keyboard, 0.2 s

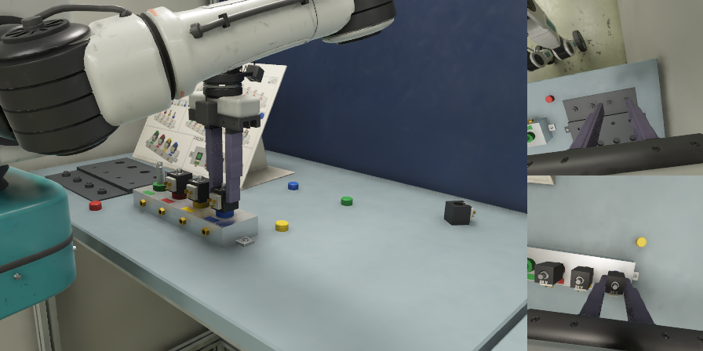R -65 272 827, 0 100 0, 70 0 -72, 33. L -474 203 1122, 0 100 0, -67 0 74, 46. Base. Camera 339, 0 28 96, 100 -1 0

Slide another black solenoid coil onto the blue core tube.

R> z15
